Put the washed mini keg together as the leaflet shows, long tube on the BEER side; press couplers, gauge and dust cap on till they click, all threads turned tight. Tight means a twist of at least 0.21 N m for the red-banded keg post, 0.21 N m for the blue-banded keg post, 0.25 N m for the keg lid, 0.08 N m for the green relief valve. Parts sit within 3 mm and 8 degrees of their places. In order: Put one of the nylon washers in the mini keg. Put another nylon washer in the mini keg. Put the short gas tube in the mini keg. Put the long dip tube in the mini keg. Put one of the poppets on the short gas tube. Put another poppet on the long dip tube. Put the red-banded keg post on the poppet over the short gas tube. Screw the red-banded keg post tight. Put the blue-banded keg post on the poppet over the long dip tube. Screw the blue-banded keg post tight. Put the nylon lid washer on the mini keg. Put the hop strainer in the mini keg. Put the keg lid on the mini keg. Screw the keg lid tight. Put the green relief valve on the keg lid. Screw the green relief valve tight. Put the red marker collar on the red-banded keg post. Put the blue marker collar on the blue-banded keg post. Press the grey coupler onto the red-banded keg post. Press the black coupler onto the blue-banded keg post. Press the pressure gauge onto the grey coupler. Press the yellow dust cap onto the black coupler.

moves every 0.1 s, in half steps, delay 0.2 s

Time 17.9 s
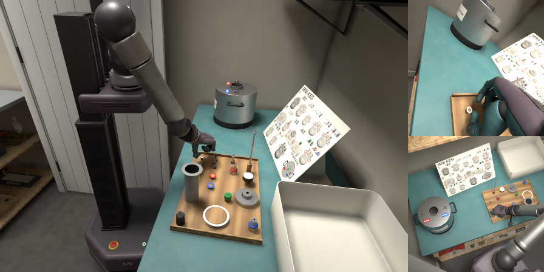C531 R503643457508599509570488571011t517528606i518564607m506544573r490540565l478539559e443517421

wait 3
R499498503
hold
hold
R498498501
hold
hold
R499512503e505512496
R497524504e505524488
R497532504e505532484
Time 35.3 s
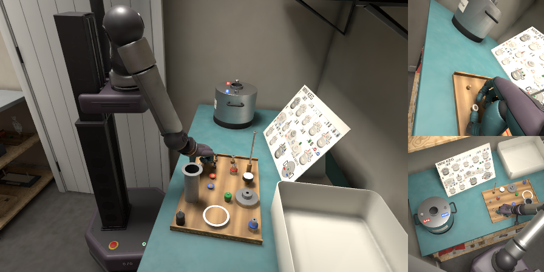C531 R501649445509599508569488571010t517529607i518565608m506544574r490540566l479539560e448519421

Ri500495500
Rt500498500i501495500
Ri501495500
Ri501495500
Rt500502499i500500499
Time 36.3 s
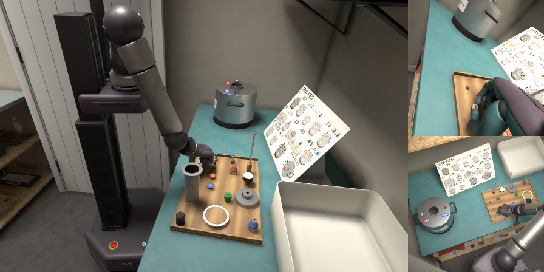C531 R501649445509599508569488571002t518533606i519557607m507544572r490540564l479539558e448519421

Rm500500497r500500497l500500498
Ri500495498m500500497r500500497l500500498
hold
Rt500502500i500498499m500500499r500500499
Rt500499500i501500500m500500502r500500502l500500501
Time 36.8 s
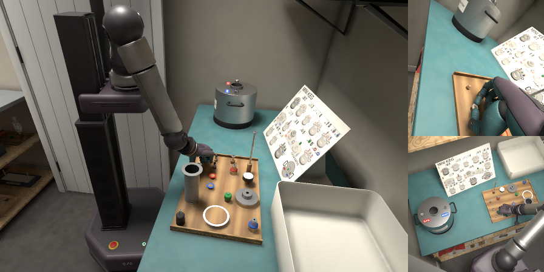C531 R501648445509599508569488571001t518534606i519557608m507544567r491540559l479540554e448519421

Rt500498500i500502500m500500502r500500502
Rt500496501i500504500
hold
Rt500498500
Rt500501499i500503500m500500502r500500502l500500502
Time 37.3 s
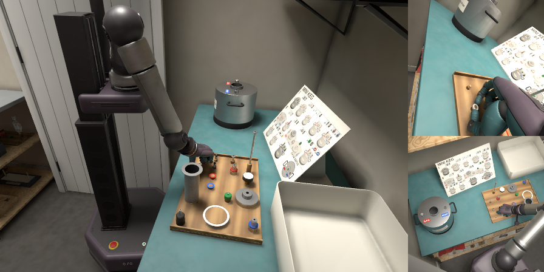C531 R501649445509599508569488571006t518531607i519559608m507544568r491540561l479540555e448519421

Ri499502500m500500504r500500503
R498498501t500501500m500500504r499501503l500500503
R498496501m500500503r500500502
Rt500505501i501495500m500500502r500500503l500499503e504494505
R496496502t500505500i501495500r500500502
Ri501495500
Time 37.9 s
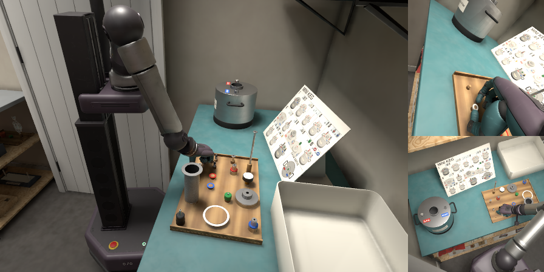C531 R501649445509599508569488571007t518531606i518563608m507544573r490540564l478539558e448519421

Rt500498500i500495500
Rt500499499i500498499
Rt501503497i501497497m500500498r500500498l501501498
Rm500500497r500500497
Rt501505498i501496498m500500497l501501497
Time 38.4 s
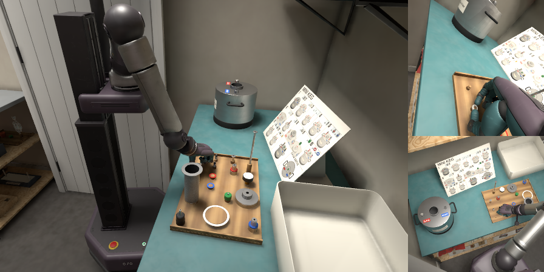C531 R501648445509599508569488571003t517532607i519557608m507544574r490540566l478539560e448518422

Rt500505498m500500497r500500497l501500497
Rm500500497r500500497
Ri500495498m500500497r500500497l500500498
Rm500500497r500500497l500500498
Rt500504498i500496498
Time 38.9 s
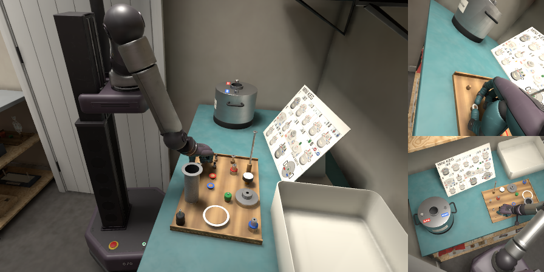C531 R501648445509599508569488571002t517534606i519558608m507544569r490540561l479539556e448518422

Rt500501499i501499499m500500501r500500501l501500500
Rt500499500i500501500l500500501
Rt500496500i500503500
Ri500503500l500500501
Rt500498500i500504500m500500501r500500501
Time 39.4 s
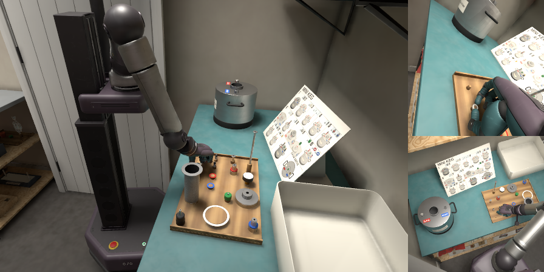C531 R501648445509599508569488571003t517533606i519558608m507544568r491540561l479540555e448518422

R500500500t500501500m500500503r500500502l500500502
Ri499502500m500500504r500501503l500499502
R500502500t500505500i500495500m499500505r499500504l500500504
Rt500505500i500495500
Ri500495500r500500502
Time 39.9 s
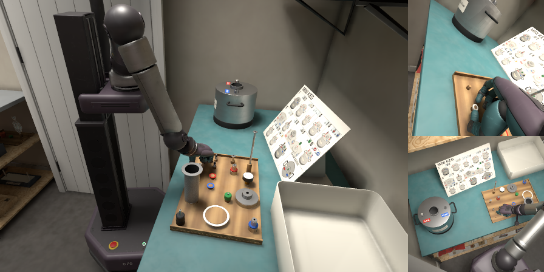C531 R501648445509599508569488571007t517531606i518563608m507544572r491540563l479539557e448519421

Rt500498500i500497500
Rt500500499i500498499l501500500
R501500502t501503497i501496497m500500497r500500497l500500497
Rl501500497
Rt501504498i501496498m500500497r500500497
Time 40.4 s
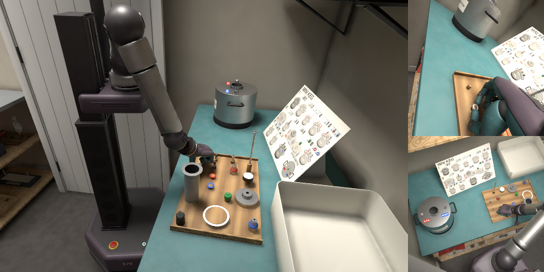C531 R501649445509599508569488571003t517533606i518558608m506544574r490540566l479539560e449519421

Rt500503499m500500497r500500497l501501498
Rm500500497r500500497l500500498
Rm500500497r500500497l500500498
Rm500500497r500501497l500500498
hold
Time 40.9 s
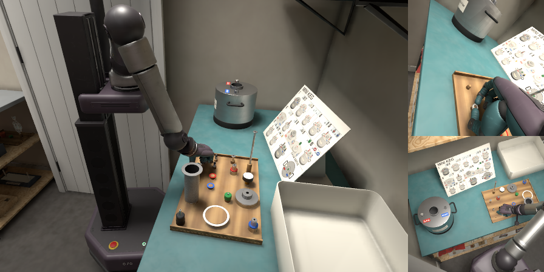C531 R501649445509599508569488571002t518534606i519557607m506544569r490540561l479540555e449519421

R499492503m500501498l500501498
R499480503
R503464510r499501499
R510450524t500503499m500500498l500501499
R521438548t500504499i501495498r499501498
R534428575
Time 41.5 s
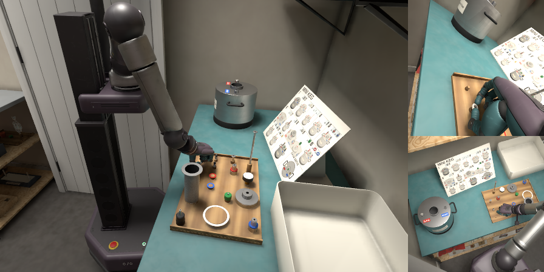C531 R502646445509599508569488571002t518534606i519558608m506545566r490541558l479541553e448517422

R543422597
R550422611e518436560
R551422618e522440563
R552426619i500494496m500501499r500501499l500500499e523446565
R553428621502502499500e522450563
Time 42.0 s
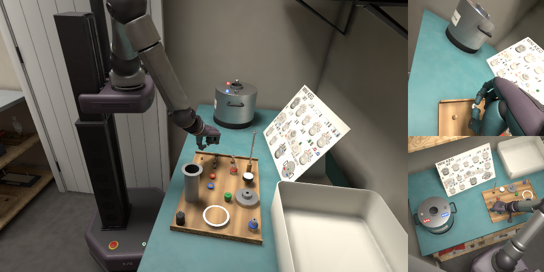C531 R508633459509599508569488571001t518535605i519557609m506545564r490542557l478542552e450505431

R553430621e522456563
R553430621e523458565
R554432623500500500500e524460568
R554432623
R556434624
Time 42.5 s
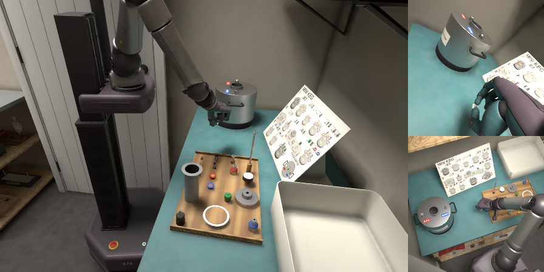C531 R519619483509599509570488570001t518535605i518557609m506545563r490543556l478542551e454495444

R556436624
R556438624
R556438624
R555440627
R556446624
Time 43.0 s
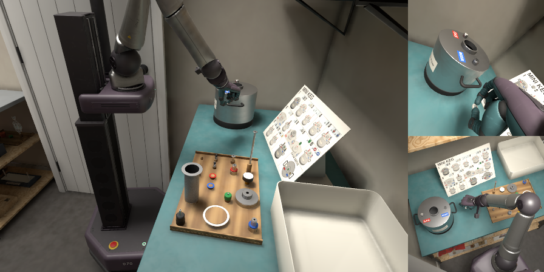C531 R530606507508599508570488571001t518535605i518557609m506545563r490543556l478542551e460488460

R554454619t500502500i501494496
R544472599
R530498570
R518512540
R508514516
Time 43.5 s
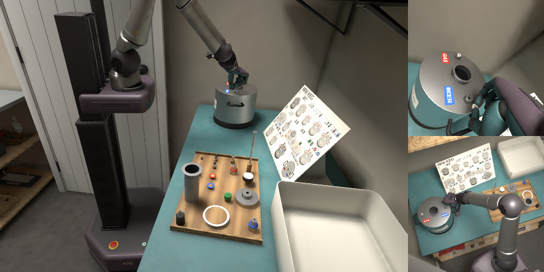C531 R541596531508599508570488571002t518535606i518557608m506545563r490543556l478542551e465485479

hold
hold
hold
hold
hold
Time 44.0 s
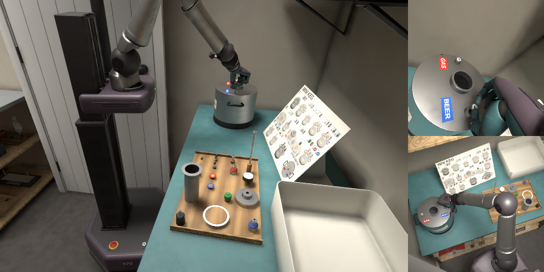C531 R544598537509599508570488571002t517534607i518557608m506545563r490543556l478542551e469487480

R496500497
hold
hold
R498498496
hold
hold
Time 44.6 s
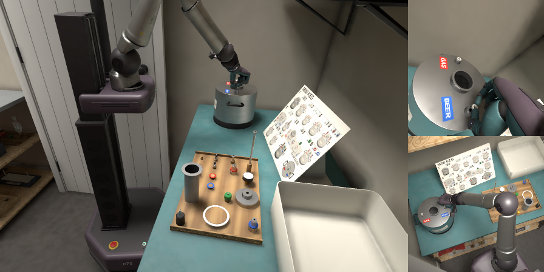C531 R544598536509599508570488571002t517534607i518557608m506545563r490543556l478542551e469487479

hold
R497500499502500499500
R498504501506500495500e511518459
R496512500509500491500e526550398
R496512497512500488500
R500504496510500488500
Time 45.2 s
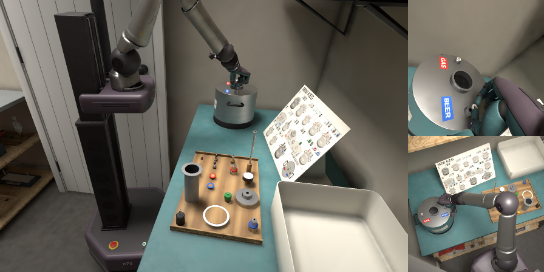C531 R544598537509599509570487571002t517534607i518557608m506545563r490543556l478542551e470487478

R502496495
R501496497504502494500
R498504501
Re510534466
R499506498
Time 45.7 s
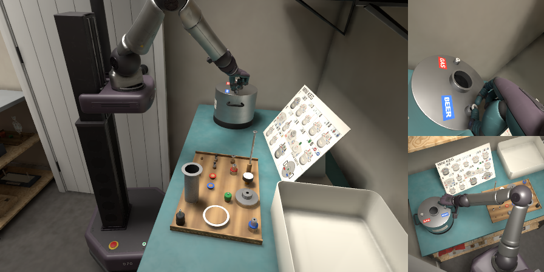C531 R544600536515598515569479569002t517534607i518557608m506545563r490543556l478542551e474500455

hold
R497504499
hold
R498498501
R498498501
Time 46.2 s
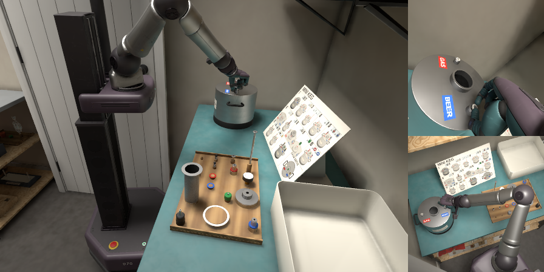C531 R544601536516598515569478569002t517534606i518557608m506545563r490543556l478542551e475504451

hold
hold
hold
hold
R497498499
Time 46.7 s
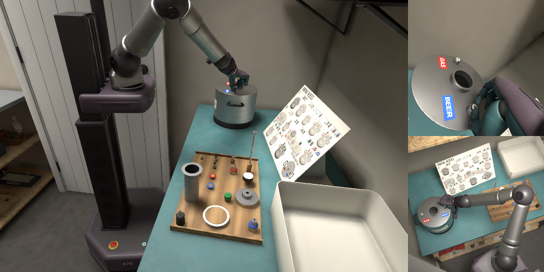C531 R544601536516598515569478569002t517534606i518557608m506545563r490543556l478542551e475504451

R497490499
R497480499
R499478498
hold
hold
hold
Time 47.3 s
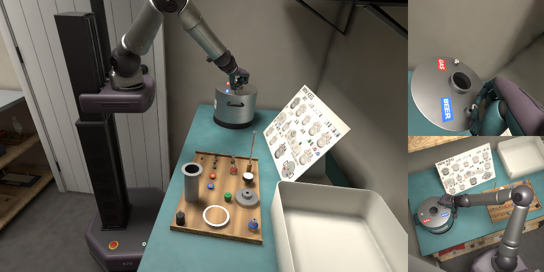C531 R544598536516598515569478569002t517534607i518557608m506545563r490543556l478542551e473500454

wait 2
R496502502
R496506500
R496508500502498499500
R497508499
R497508499
